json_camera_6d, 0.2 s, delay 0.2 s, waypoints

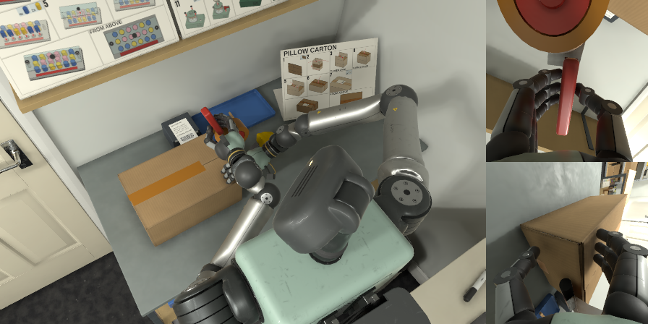R -23 56 1332, -72 61 33, -54 -21 -81, 88, tips 0 -54 145, 23 53 146, 0 52 147, -23 52 146. L -86 -115 1195, -43 -65 63, -81 59 5, 17, tips 0 19 144, 23 -15 147, 0 -16 146, -23 -16 145. Camera 1258, 1 -56 -83
{"right": {"position": [-0.023, 0.056, 1.332], "rotation": [0.423, 0.765, -0.486, -0.544, -0.214, -0.811], "gripper": 0.088, "thumb": [0.000, -0.054, 0.145], "index": [0.023, 0.053, 0.146], "middle": [0.000, 0.052, 0.147], "ring": [-0.023, 0.052, 0.146]}, "left": {"position": [-0.086, -0.115, 1.195], "rotation": [0.402, 0.486, 0.776, -0.807, 0.589, 0.049], "gripper": 0.017, "thumb": [0.000, 0.019, 0.144], "index": [0.023, -0.015, 0.147], "middle": [0.000, -0.016, 0.146], "ring": [-0.023, -0.016, 0.145]}}

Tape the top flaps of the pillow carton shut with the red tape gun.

{"right": {"position": [-0.021, 0.059, 1.337], "rotation": [0.424, 0.763, -0.488, -0.563, -0.201, -0.802], "gripper": 0.074, "thumb": [0.000, -0.054, 0.145], "index": [0.023, 0.044, 0.148], "middle": [0.000, 0.044, 0.147], "ring": [-0.023, 0.046, 0.147]}, "left": {"position": [-0.095, -0.109, 1.195], "rotation": [0.215, 0.614, 0.760, -0.859, 0.489, -0.152], "gripper": 0.002, "thumb": [0.000, -0.003, 0.134], "index": [0.023, -0.004, 0.143], "middle": [0.000, -0.005, 0.141], "ring": [-0.023, -0.002, 0.139]}}
